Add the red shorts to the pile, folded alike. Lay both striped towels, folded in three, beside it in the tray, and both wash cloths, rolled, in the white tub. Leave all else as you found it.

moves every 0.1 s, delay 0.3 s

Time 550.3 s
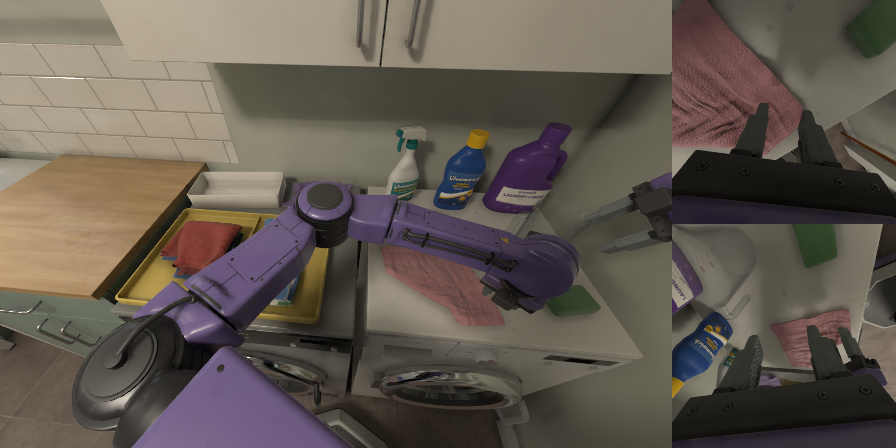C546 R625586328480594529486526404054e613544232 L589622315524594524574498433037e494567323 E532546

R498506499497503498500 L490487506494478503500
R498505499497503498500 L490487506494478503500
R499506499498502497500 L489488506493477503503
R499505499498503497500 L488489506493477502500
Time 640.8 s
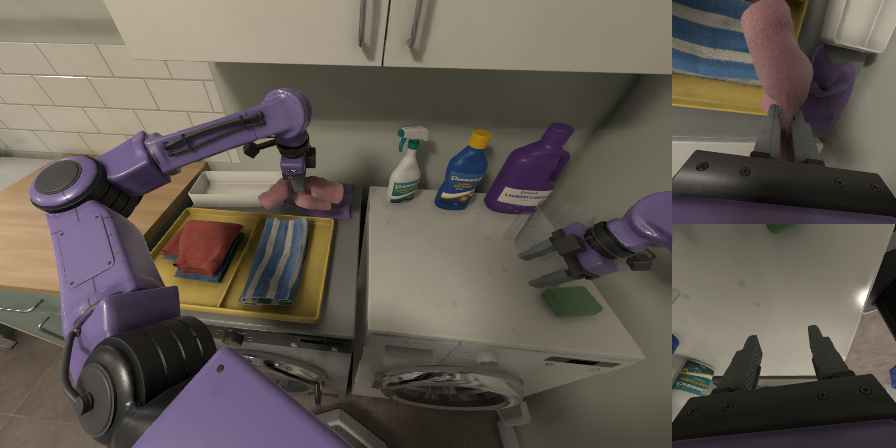C546 R608615327464592517490514401056e616553235 L469594382496596528501472596014e403557320 E532546

L459500539503500501500
L460500538503499501500
L461499537503499501500
L463499535503500501500
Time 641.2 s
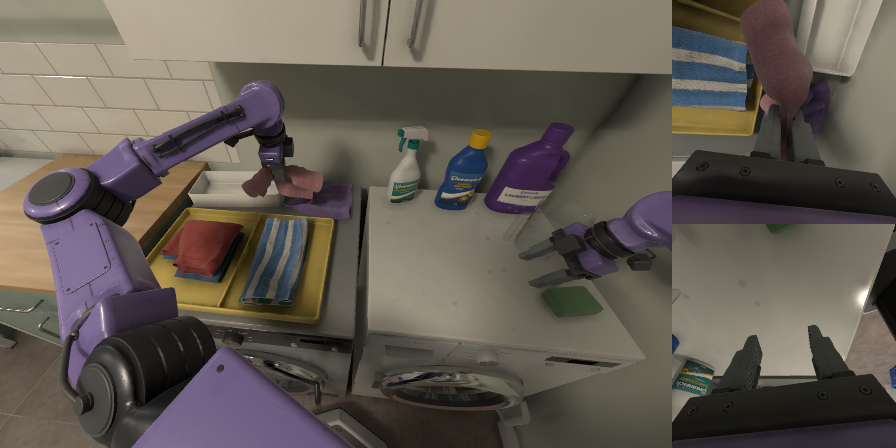C546 R608615327464592517490514401056e616553235 L455594395496595531502469595014e401560319 E532546

L464499533503500501500
L467499530503500501500
L468499527503500501500
L471499522503499501500
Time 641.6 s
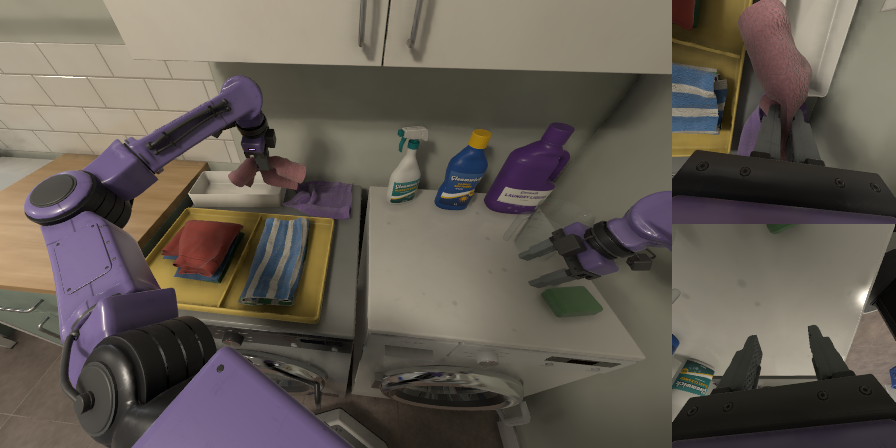C546 R608615327464592517490514401056e616553235 L443594406495594533501467594014e401560319 E532546

L473500519503499501500
L475500516503499501500
L476501514503500501500
L478502512503500501500
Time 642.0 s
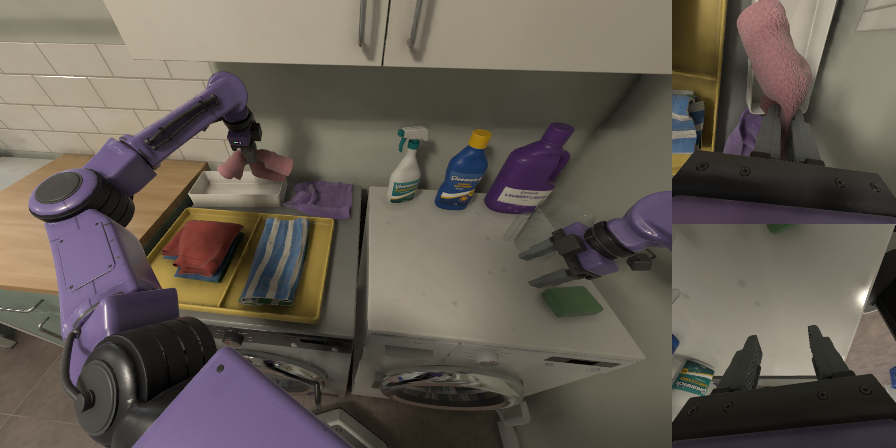C546 R608615327464592517490514401056e616553235 L432594414493593535501465594014e402560320 E532546

L480502510
L483502507502500501500
L488501505502500501500
L492501503
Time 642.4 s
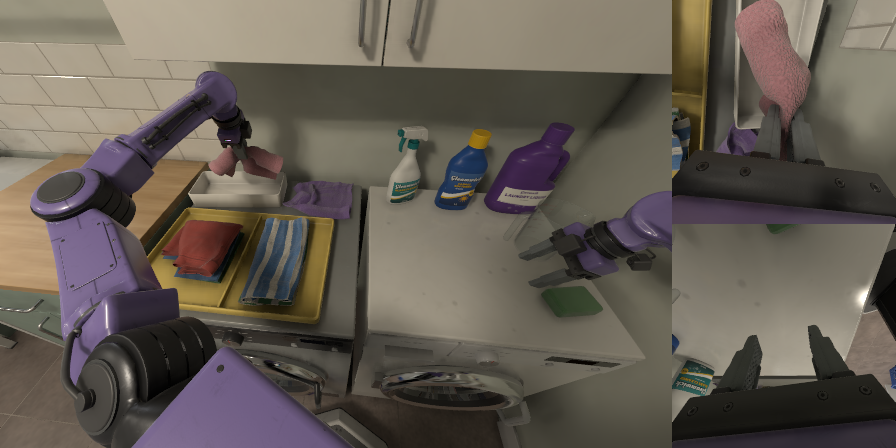C546 R608615327464592517490514401056e616553235 L425595418493592537501463593014e402560320 E532546

hold
L499500500
hold
hold
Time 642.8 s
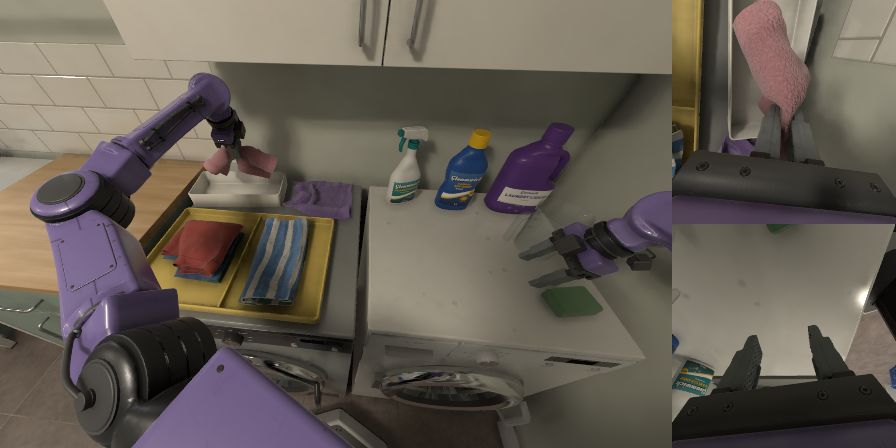C546 R608615327464592517490514401056e616553235 L421595420492592539502461592014e402561320 E532546

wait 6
L497503499500501500500
L494507497500502499500
L490513495499504498500
L488517494499506498500
L487519494499507498500
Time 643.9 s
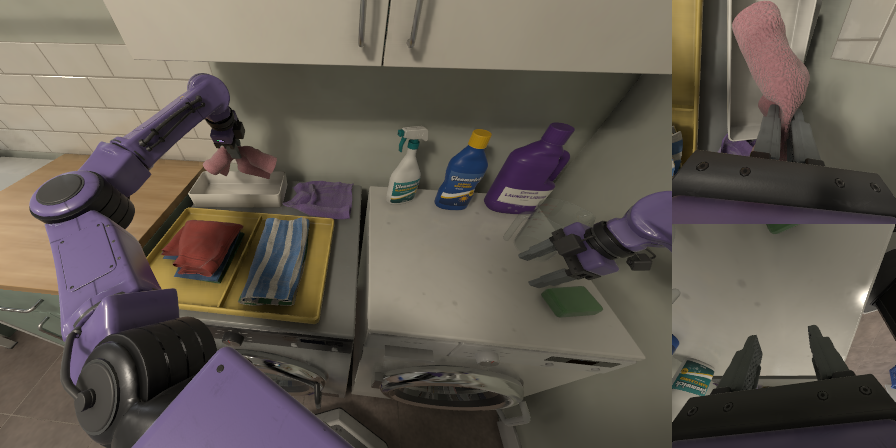C546 R608615327464592517490514401056e615553235 L421596420492592539502461592014e401561320 E532546

L488520495499507498500
L489520496499507498500
L491519497499507498500
L492519498500506498500
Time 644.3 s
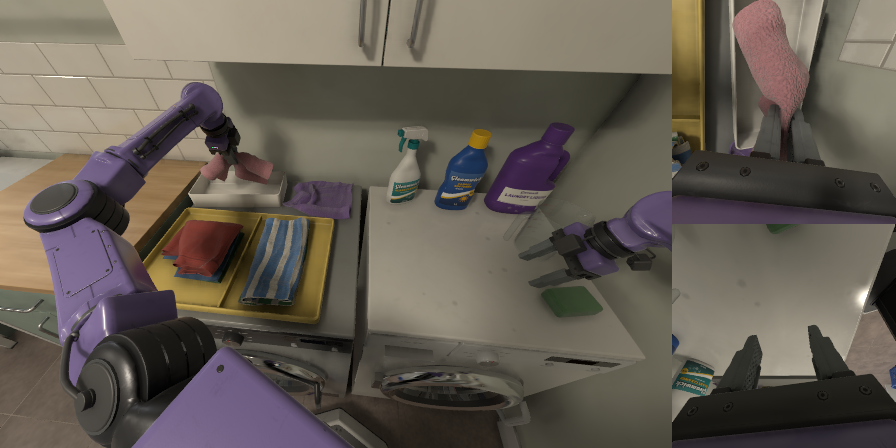C546 R608615327464592517490514401056e616553235 L417602418497592538508462592014e397565317 E532546

L494518499500504498500
L495519499500503499500
L496518500500503499500
L497517500
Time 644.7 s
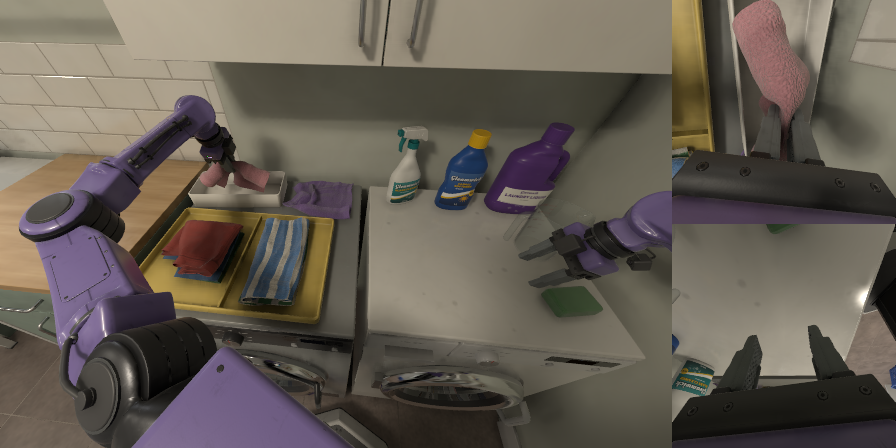C546 R608615327464592517490514401056e616553235 L414608417502593538513462592014e395568315 E532546

L498515501500502499500
L499514502
L499513504
L500511508500500499500
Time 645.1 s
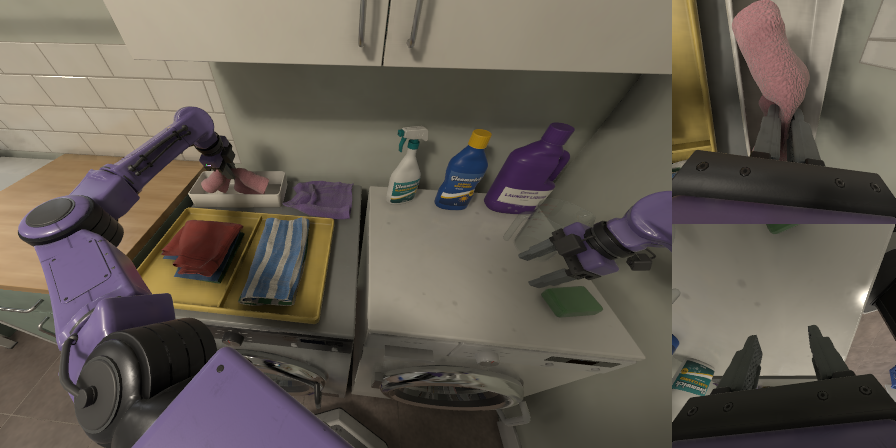C546 R608615327464592517490514401056e616553235 L413614417504593537515462591014e395569315 E532546

L500510510
L501510512
L500510513
L501509514
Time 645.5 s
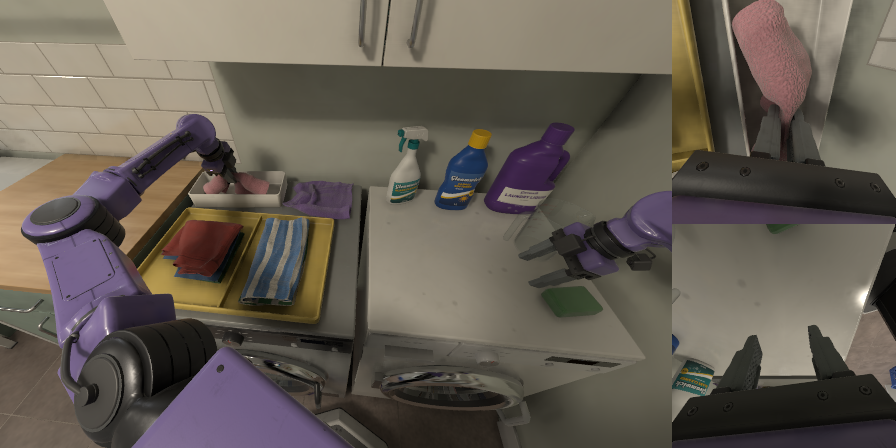C546 R608615327464592517490514401056e616553235 L413618419505593537515463591014e397568316 E532546

L500509513500499499500e513500513
L500510512
L500511510501498499500
L500511509501498500500
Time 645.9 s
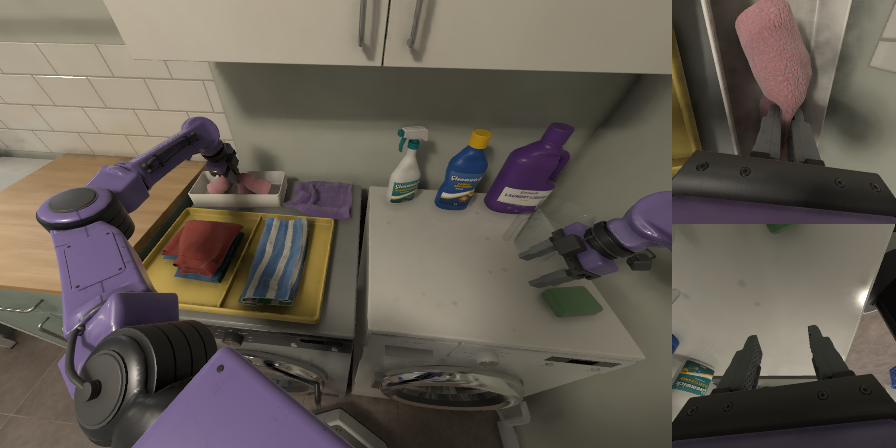C546 R608615327464592517490514401056e616553235 L413622424505593537515463592014e401567320 E532546

L500512508501498500500
L500511508501498500500
L501511507501497500500
L500511507501497500500
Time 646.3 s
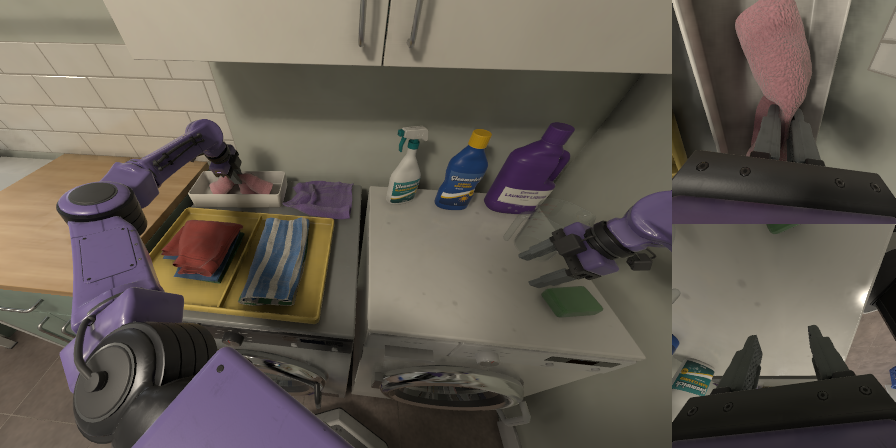C546 R608615327464592517490514401056e616553235 L413625427505593537513462592014e404567323 E532546

L501511506501497500500
L500510506501497500500
L500510505501497500500
L500509505501497500500
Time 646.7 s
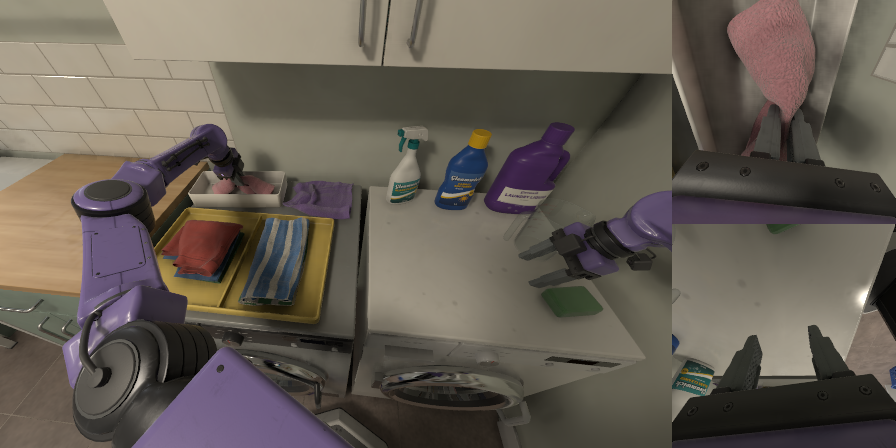C546 R608615327464592517490514401056e616553235 L413629429504592538510461592014e407568325 E532546

L500509504500497500500
L500508504500497500500
L500506503
hold
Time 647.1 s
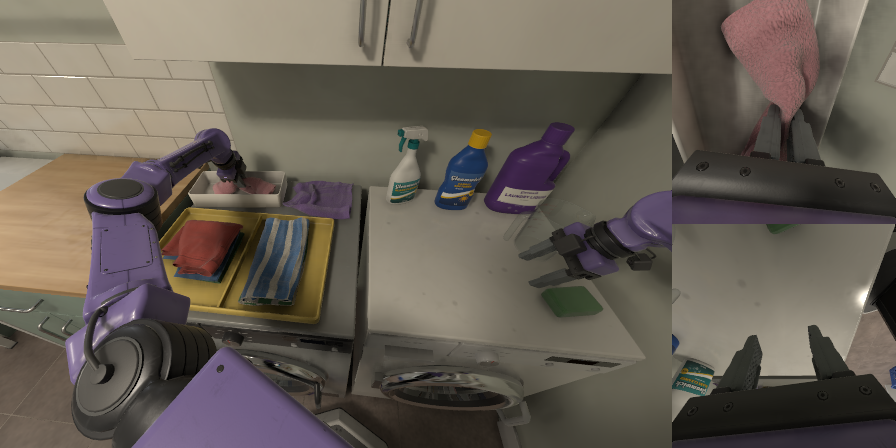C546 R608615327464592517490514401056e616553235 L413632431503592539507461592014e409569327 E532546

hold
hold
L500500498
L500500496500500501500
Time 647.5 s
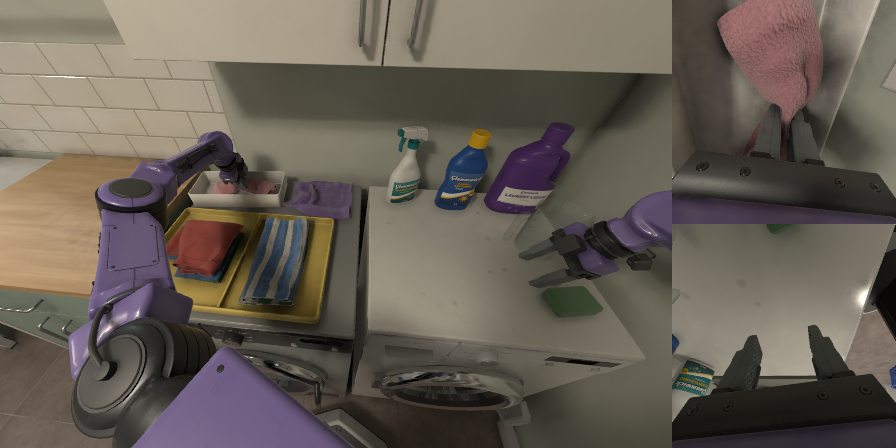C546 R608615327464592517490514401056e616553235 L413635432502592539505461592014e411569328 E532546

L499500493499501501500
L499500491
L498500490499502501500
L499499490499502501500
L498500489498501501500
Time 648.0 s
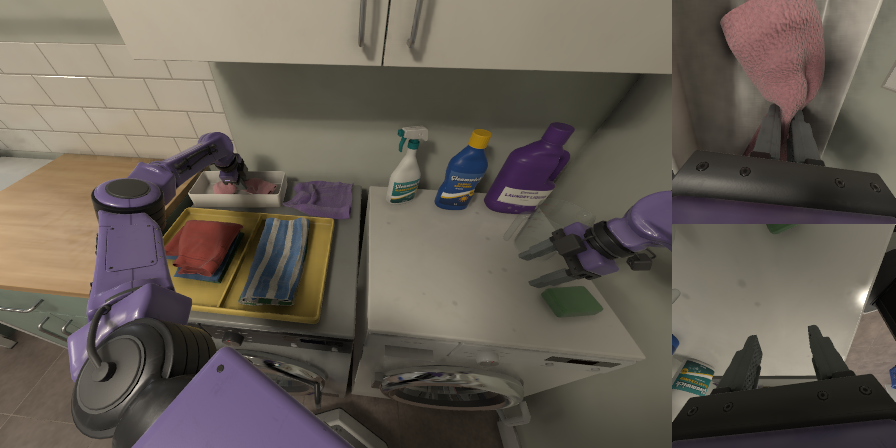C546 R608615327464592517490514401056e616553235 L413635431502592539505461592014e408569327 E532546

L499500489497501501500
L498501488496500501500
L499500488496500502500
L499500488495499502500
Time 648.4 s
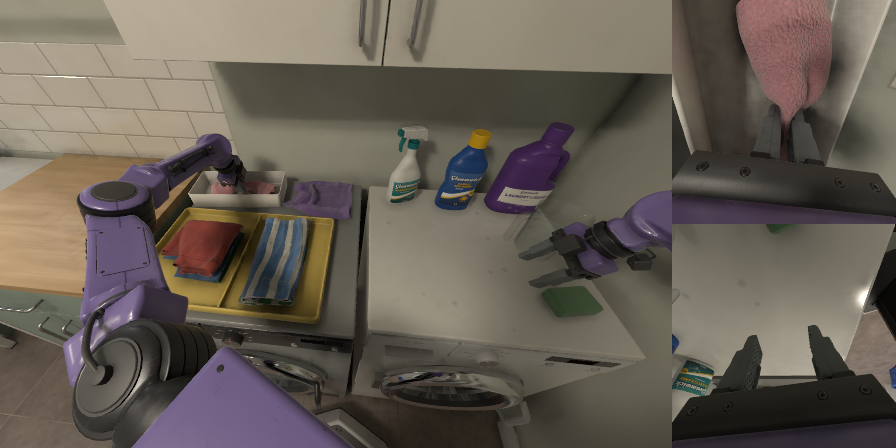C546 R608615327464592517490514401056e616553235 L412635427501593537508463593014e405568324 E532546

L499500488495499502500
L499501488493499502500
L499500488493499502500
L500500490493498502500
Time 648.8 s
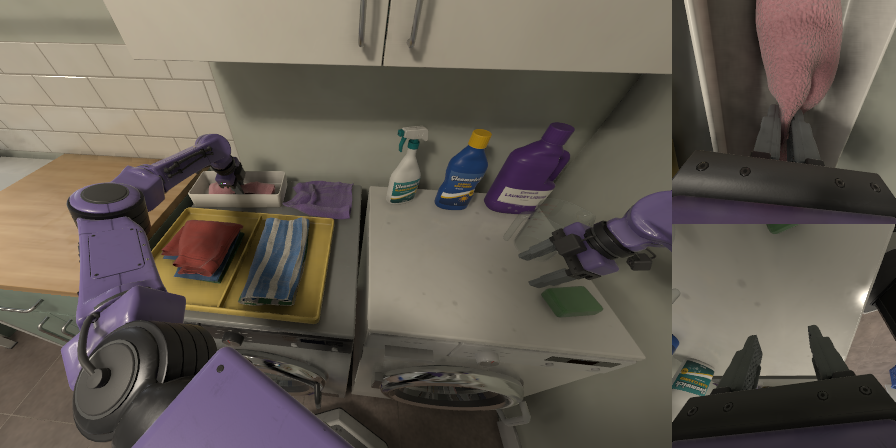C546 R608615327464592517490514401056e616553235 L412635424499595533508467594014e404568323 E532546

L500500492494498501500
L500501495496499501500
L500501497
hold
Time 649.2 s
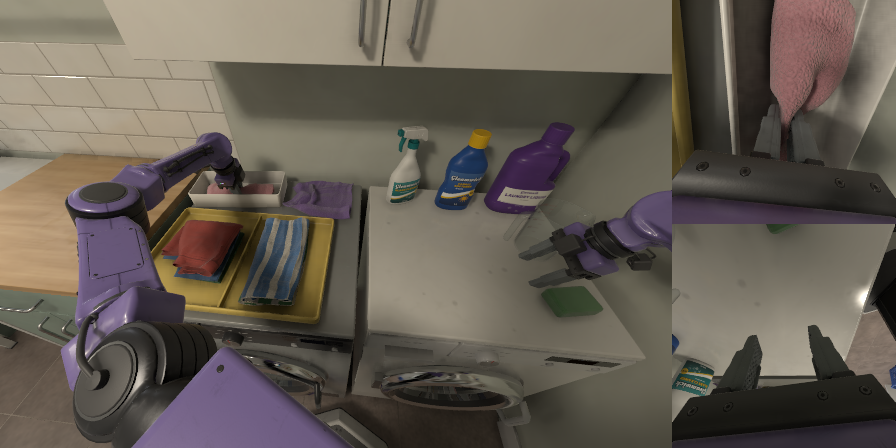C546 R608615327464592517490514401056e616553235 L412635420497597526507475596014e405568324 E532546

hold
hold
L500500498498499501500
L500500496496498501500
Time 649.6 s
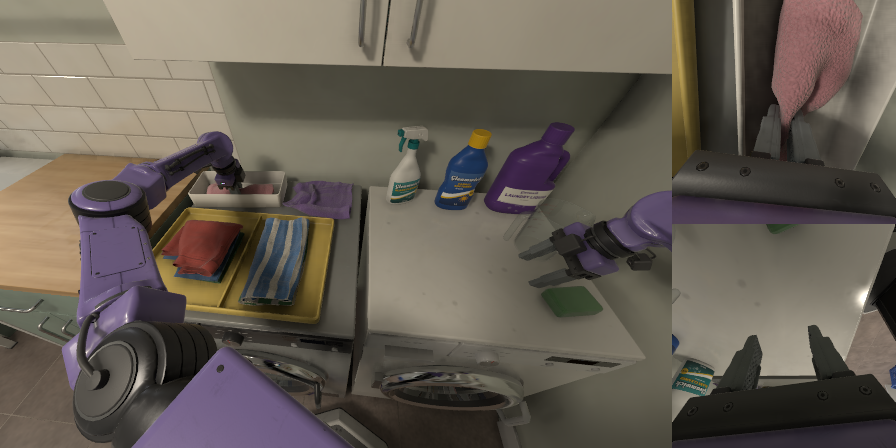C546 R608615327464592517490514401056e616553235 L411635419496597523507477597014e405567324 E532546

L500501494493497502500
L500501493492496502500
L500501493492496503500
L501501494493497502500
hold
